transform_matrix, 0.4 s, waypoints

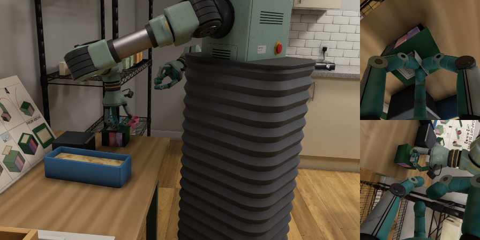R 380 73 997, 5 85 -52, 70 33 63, 10, tips 0 0 147, 16 10 108, -17 9 108. L 410 250 848, -11 -6 -99, -79 -61 12, 3, tips 0 12 131, 9 -4 133, -6 -3 134. Base. Camera -595 983 1258, 65 -70 -29, -73 -69 4
right matrix: -0.707 0.705 0.052 0.380 0.396 0.335 0.855 0.073 0.585 0.625 -0.516 0.997; gripper: 0.010; thumb: 0.000 0.000 0.147; index: 0.016 0.010 0.108; middle: -0.017 0.009 0.108
left matrix: 0.608 -0.787 -0.107 0.410 -0.794 -0.605 -0.059 0.250 -0.018 0.121 -0.992 0.848; gripper: 0.003; thumb: 0.000 0.012 0.131; index: 0.009 -0.004 0.133; middle: -0.006 -0.003 0.134
base: 0.000 0.000 0.000

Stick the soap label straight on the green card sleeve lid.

right matrix: -0.707 0.705 0.052 0.380 0.396 0.335 0.855 0.072 0.586 0.625 -0.516 0.997; index: 0.016 0.010 0.109
left matrix: 0.614 -0.771 -0.166 0.407 -0.789 -0.600 -0.130 0.247 0.001 0.211 -0.977 0.839; gripper: 0.016; thumb: 0.000 0.019 0.133; index: 0.013 -0.007 0.133; middle: -0.013 -0.007 0.133
